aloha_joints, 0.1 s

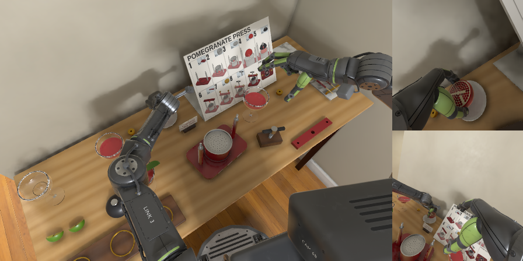R joints 73 64 -40 124 82 -62 37, 456 -159 390, 27 43 -86, 81 38 44, 96, tips 15 -9 124, 24 103 125, 7 103 125, -10 40 66, -21 39 59. L joints 82 17 -98 55 51 -55 71, 705 145 75, 8 -2 -100, -96 -27 -7, 70, tips 15 -6 124, 24 -91 126, 6 -91 125, -10 -42 56, -22 -41 51. Torso joints 457. Base. Camera 96 190 915, 48 -15 -87, -33 -94 -2
[1.431, 0.305, -1.716, 0.958, 0.892, -0.957, 1.245, 0.73, 0.015, -0.006, 0.124, 0.024, -0.091, 0.126, 0.006, -0.091, 0.125, -0.010, -0.042, 0.056, -0.022, -0.041, 0.051, 1.280, 1.113, -0.696, 2.167, 1.427, -1.078, 0.646, 1.00, 0.015, -0.009, 0.124, 0.024, 0.103, 0.125, 0.007, 0.103, 0.125, -0.010, 0.040, 0.066, -0.021, 0.039, 0.059, 0.457, 0.000, 0.000, 0.000]

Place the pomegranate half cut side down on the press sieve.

[1.469, 0.348, -1.644, 1.005, 1.048, -1.004, 1.192, 0.57, 0.015, -0.020, 0.124, 0.024, -0.083, 0.126, 0.006, -0.085, 0.125, -0.010, -0.044, 0.055, -0.021, -0.041, 0.051, 1.195, 1.095, -0.684, 2.146, 1.391, -0.934, 0.706, 1.00, 0.015, -0.010, 0.124, 0.024, 0.103, 0.125, 0.007, 0.103, 0.125, -0.010, 0.040, 0.065, -0.021, 0.039, 0.059, 0.458, 0.000, 0.000, 0.000]
